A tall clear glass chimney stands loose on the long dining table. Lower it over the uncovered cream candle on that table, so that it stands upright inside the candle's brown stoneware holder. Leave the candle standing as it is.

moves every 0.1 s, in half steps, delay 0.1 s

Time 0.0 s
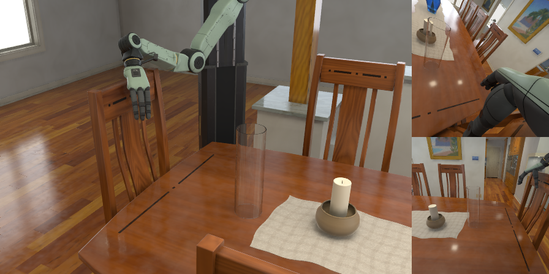C524 R440641636500600500527500404115t519487648i527625649m505626650r484626645e485614719

hold
Rt500498500i500503499m500501500
Rt500490496i500512494m500507496r500503498
Rt499481490i500519489m500517489r500512493
Rt500476484i500523483m500524482r500522485
Rt501480484i500519482m500522482r500523483
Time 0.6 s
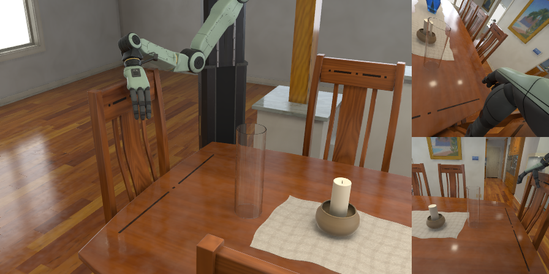C524 R440641636500600500527500404115t519468638i527643639m505642639r484639638e485614719

Rt499488489r500513488
Rt497495494i500505493r500507493
Rt498498497r500505495
Ri500501499
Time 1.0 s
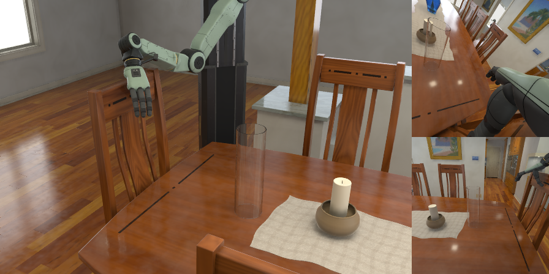C524 R440641635500600500527500404115t519458627i527655626m505656627r484654624e485614719

R512506497500502494500t500498497
R530516488498506484500t501498498i500500501
R547526482498512476500t501500500
R558532477499514471500m500499500
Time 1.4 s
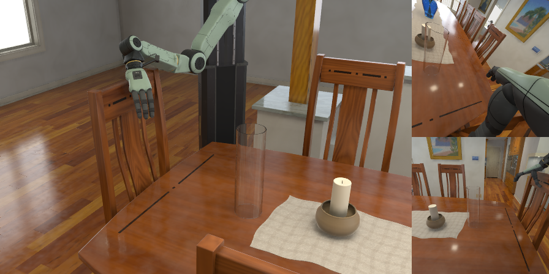C524 R446644633511599499521497402115t519456626i527655626m505656627r484656622e487616719

R563534473496514468500r500497503
R564536475496516468500t500503502i500498501r500495505
R562538478498516468500t500502501i500498502m500499501r500499501
R562536476496516468500t500505504i500495505m500496505r500497503
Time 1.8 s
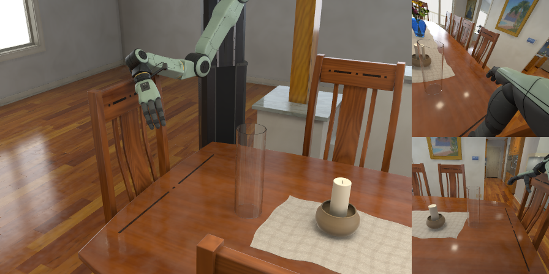C524 R462652628535594495508492401115t519458627i527653627m505655627r484653626e492620721

R562536476496516468500t501505505r500495504
R564538477495516466500t501504506i500495505m500495505r500495505
R564536477495516466500t500504505i500495505m500494505r500495504
R564538477496516468500t500504504i500497502m500497502r500496503
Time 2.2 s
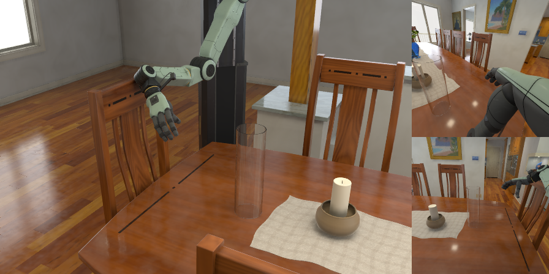C524 R477659622556582487493489401115t520464634i527648634m505648634r484648631e499625724

R564538477496516468500t500505503i500497501m500498500r500495504
R564538477496516468500t500499499i500497502m500498501r500499501
R564540477496516468500t500502501i500496504m500496504r500497503
R566540477498514468500t500502501r500496503
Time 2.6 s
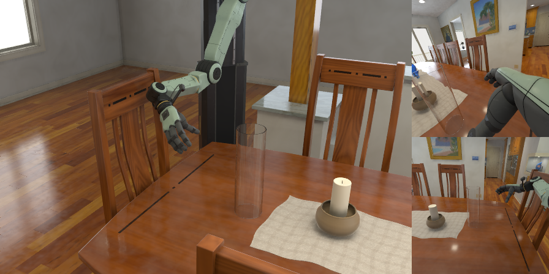C524 R492667616573565478479490403115t520467636i527644637m505645636r484644634e506630727

R566538477498516468500t500507504i500495504m500496504r500495504
R566538477496516468500t500507504i500494504m500495504r500496503
R565540479496516468500m500495504
R563538480496516470500t500499499
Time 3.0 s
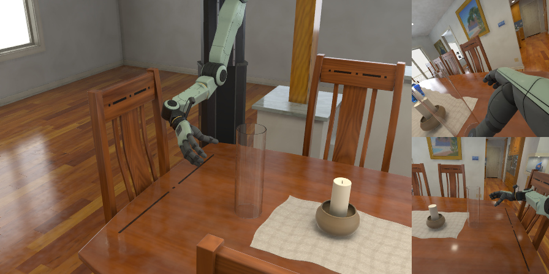C524 R507675611583545468466495406115t520475640i527637642m505639642r484638638e512632728

R553532482497514474500t500499499m500498501
R540522486497510482500t500502501
R523514492499506490500t500504502i500497502m500498501
R508506498t500499500i500501500m500500501
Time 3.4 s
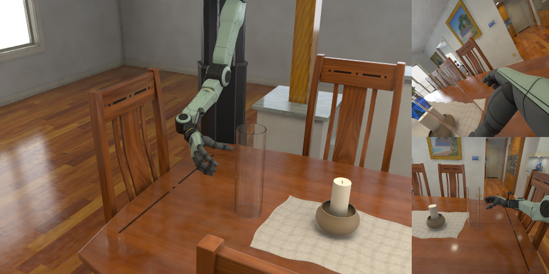C524 R517680607586531461458500409115t520476641i527636643m505637643r484638638e516633728

Rt500499500i500501500m500501500
Rm500501499
Ri500499501m500499501
R513504495t500502501m500499500r500498501
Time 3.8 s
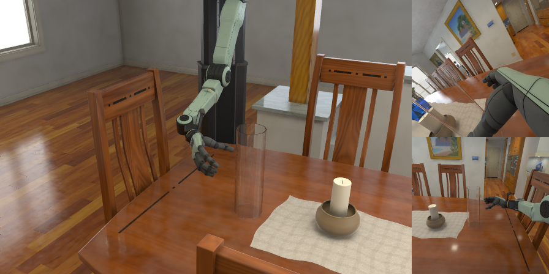C524 R517680607586531460458500409115t520475641i527637643m505637643r484638638e516633728

R531510486t500504502i500496502m500498501r500495503
R546516478t500502501m500498501r500499501
R556518475t500503502i500498501m500499501r500497502
R558518475t500505501i500496501m500498500r500496503
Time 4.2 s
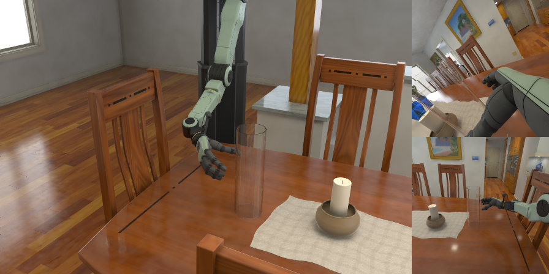C524 R526683603586531461459500409115t520478642i527633645m505635644r484635640e519632725

R555518473t500499500i500498501m500498501r500499501
R546516478t500501501i500496502m500496503r500497502
R533512485t500502502m500496503r500497502
R518508491t500507504i500495503m500494504r500493503
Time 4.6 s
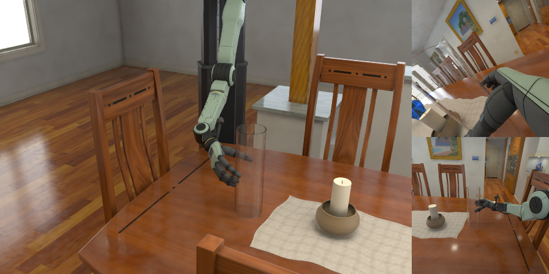C524 R536687599586531461458500409115t519480644i527629647m505631647r484631643e522630720

R509504496t500509504i500493503m500492503r500491502
R504502499t500511504i500490503m500490502r500490501
R502500500t500511502i500491501m500489500r500490500
R502500500t500508501i500492500m500489500r500490500
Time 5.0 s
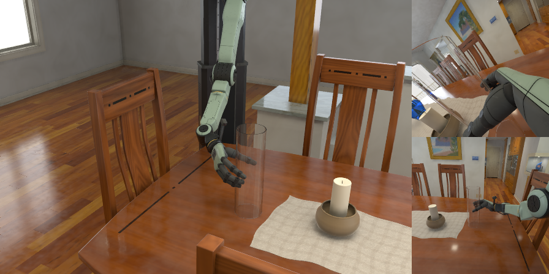C524 R538687598586531461458500409108t519492649i527618650m505620650r484619645e522630719

R501500498t500494498i500492500m500490500r500489500
R501500498i500499500m500494500r500494500
R504500499t500514502i500496501m500499500r500499500
R504498501t501527503i500490501m500497500r500497500
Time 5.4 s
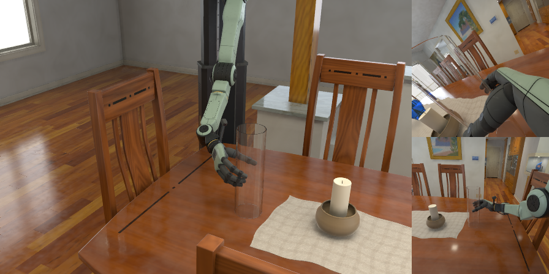C524 R538688597586531460458500409104t519490648i527613650m505612650r484611645e522630719

R502492501t501534503i500485501m500494500r500495500
R500478500t501530502i500484501m500491500r500493501
R500462498500500498500t502528502
R498452499m501490500
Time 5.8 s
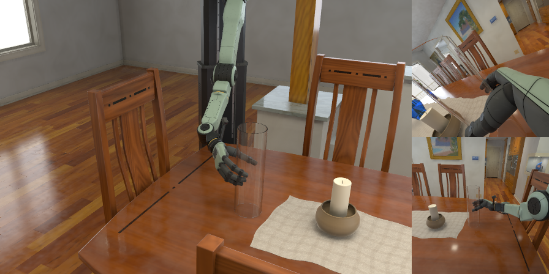C524 R539684597586531460458500409100t517494648i526613650m505613650r483612645e523632722

R499452502t504528502
R499466502
hold
R500496500
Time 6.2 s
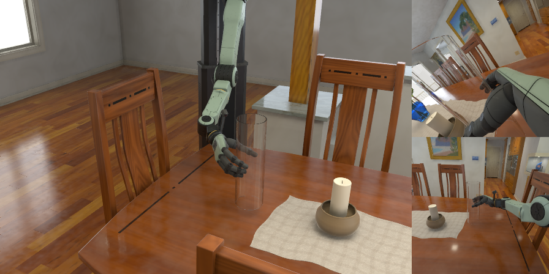C524 R539678598586531460458500409100t519494648i526613650m505613650r483612646e524633725

hold
hold
hold
hold
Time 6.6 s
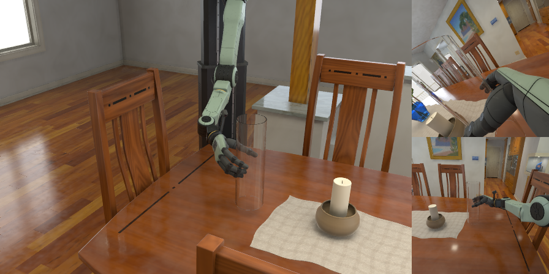C524 R539678598586531460458500409100t519494648i526613650m505613650r483612646e524633725

R499494504
hold
hold
R500492500
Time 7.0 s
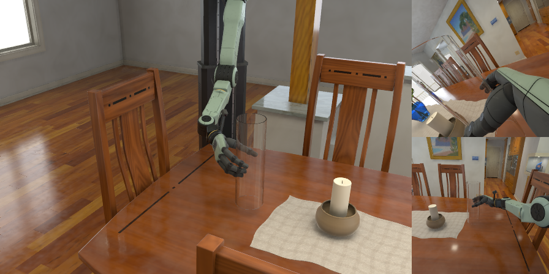C524 R539677598586531460458500409100t519494648i526613650m505613650r483612646e524634726

R502470500
R504444499500498500500
R510424498500496500500
R519412495500496500500
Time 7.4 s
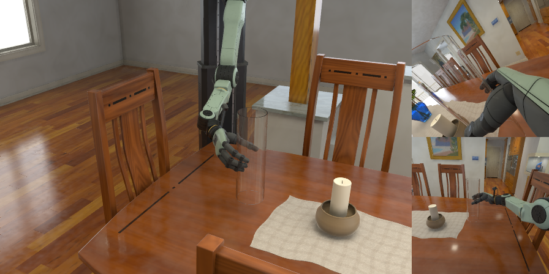C524 R540667597587531462459501409100t519494648i526613650m505613650r483612646e525635728

R532408488498496500500
R543408481498496500500
R556414475500496498500
R565424473500496498500
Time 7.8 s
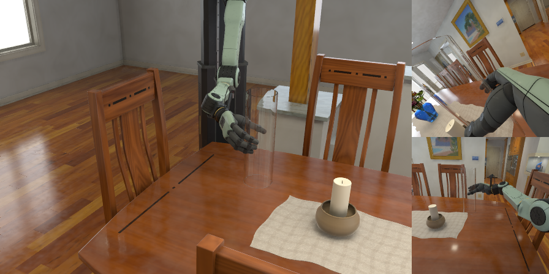C524 R549648593588532464462500407100t519494648i526613650m505613650r483612646e528635726

R573436471500496500500
R577444470498496500500
R582452466498496499500
R586460465500496498500
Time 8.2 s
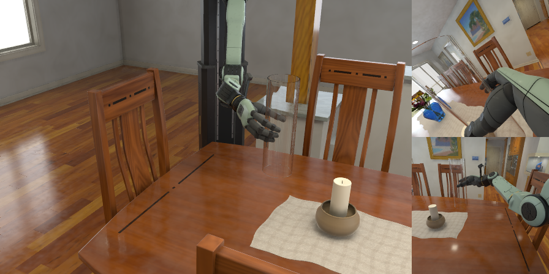C524 R567636586589531467465500406100t519494648i526613650m505613650r483612646e533631719

R588468463500496500500
R590474464
R590480464500498500500
R590486464500496500500
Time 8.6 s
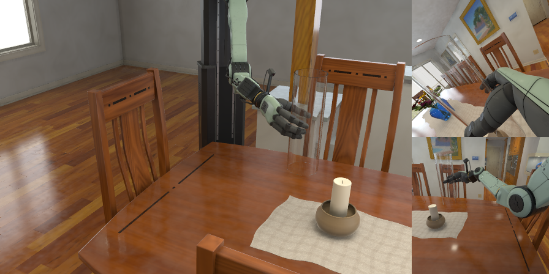C524 R588631578590531470468500405100t519494648i526613650m505613650r483612646e541626710

R588490463
R584494464500498500500
R574496468
R560498476
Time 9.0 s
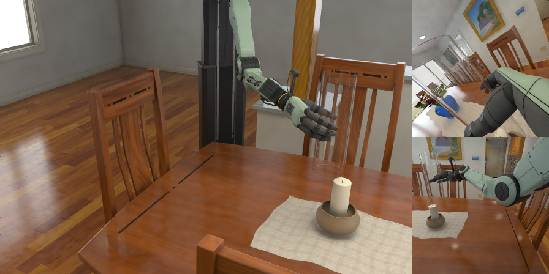C524 R607631570591531472470501404100t519494648i526613650m505613650r483612646e549617701

R543500483
R526498489498500500500
R509496496
hold
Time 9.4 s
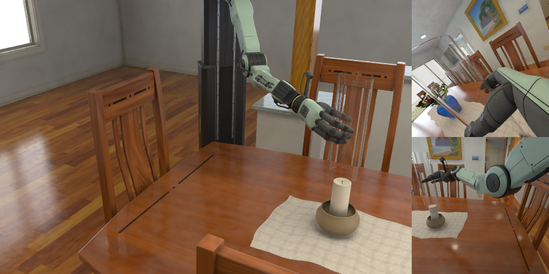C524 R614631567591531472471500404100t519494648i526613650m505613650r483612646e553613697

hold
hold
hold
hold
R499498502
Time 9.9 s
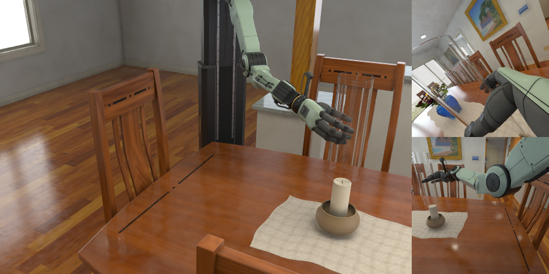C524 R614631567591531472470500405100t519494648i526613650m505613650r483612646e553613697

R499508502e500512498
R499522502e500528498
R499534502t503527502i500483501m500491500r501494500e500538498
R498544500500500500500e500538498
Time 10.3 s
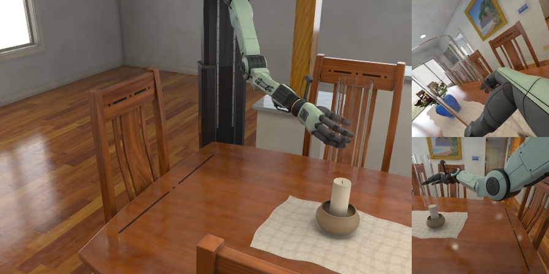C524 R614637567591531472470500404100t519494648i526613650m505613650r483612646e553618697

R498544500e500538498
R499536502e500538498
R499528502e500536500
R499530502e500536500
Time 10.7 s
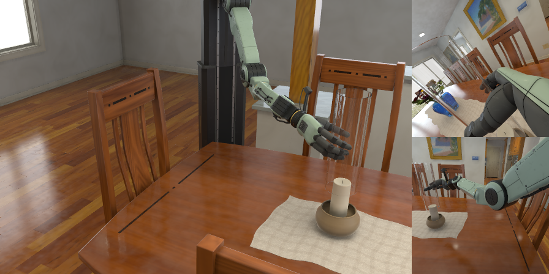C524 R614647567591532472470500404100t519494648i526613650m504613650r483612645e553627697

R499532502e500538498
R499532502e500538500
R499530502e500538500
R499530502e500536498
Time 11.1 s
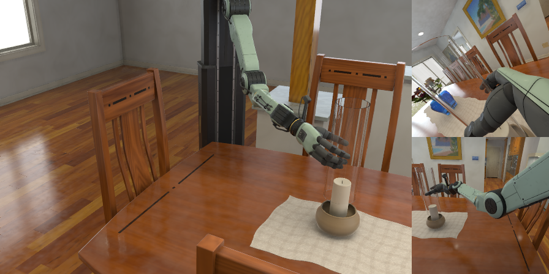C524 R614655567591532472470500404100t519494648i526613650m504613650r483612645e553635697

R499530502e500536498
R498530500e500536498
R500524500e500538500
R500512502e500532500
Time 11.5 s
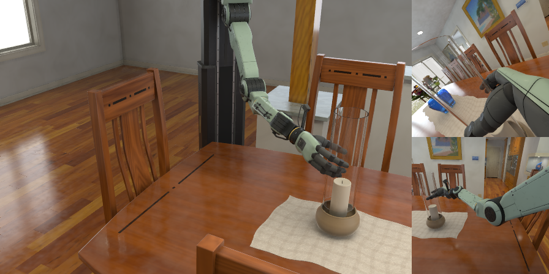C524 R614663567591532472470500404100t519494648i526613650m504613650r483612645e553643697

R499500502
hold
hold
hold
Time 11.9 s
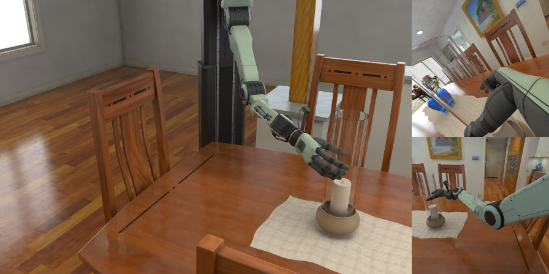C524 R614663567591532472470500404100t519494648i526613650m504613650r483612645e553645697

hold
R500496502
R502498501
R504500501
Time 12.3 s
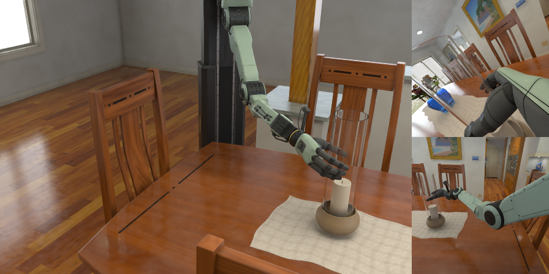C524 R614664567591532472470500404100t519494648i526613650m504613650r483612645e553645697

R502502500
R500502500
R499502502t502526502i501483501m501491500
R499502502
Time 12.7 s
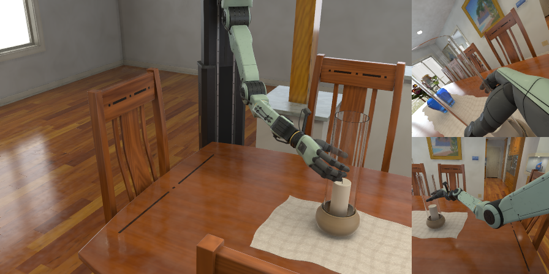C524 R615665567591532472470500404100t519494648i526613650m504613650r483612645e553645696

R499504502
R499504502
R499504502
R499506502
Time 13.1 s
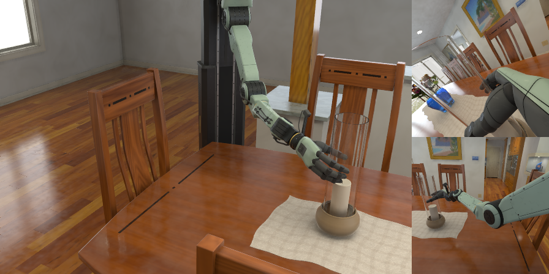C524 R615667567591532472470500404100t518494648i526612650m505613650r484612645e553645696

R499506502
R498506500
R498506500
R499506502
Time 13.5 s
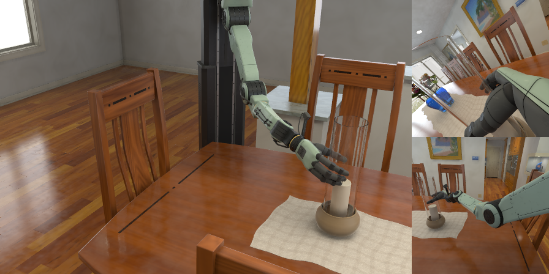C524 R615669567591532472470500404100t518494648i526612650m505613650r484612645e553644696

R499504502
R499502502
R499500502
R499502502
